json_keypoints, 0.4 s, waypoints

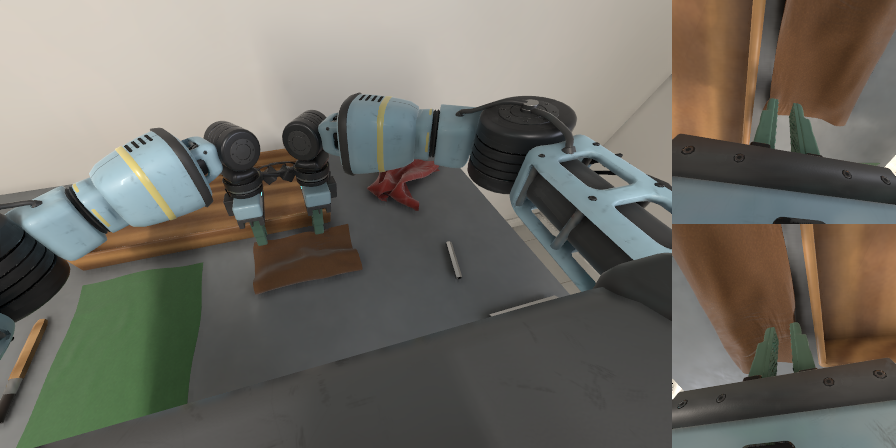R 518 -67 42, -20 1 -98, 98 0 -20, 16. L 519 60 43, -19 0 -98, -98 1 19, 15. Base. Head -14 52. Camera 161 -19 498, 60 -15 -78, -25 -97 0
{"right": {"points": [542.2, -68.5, 159.8, 500.7, -67.0, 45.7, 536.0, -67.1, 38.6]}, "left": {"points": [541.8, 59.3, 160.3, 501.2, 59.9, 46.0, 536.0, 59.4, 39.1]}, "base": [0.0, 0.0, 0.000], "head": [-0.250, 0.901]}

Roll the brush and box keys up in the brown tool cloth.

{"right": {"points": [514.8, -68.2, 206.3, 495.8, -67.4, 86.4, 531.9, -67.7, 86.1]}, "left": {"points": [515.1, 61.3, 206.3, 496.8, 61.2, 86.4, 532.3, 60.7, 86.2]}}
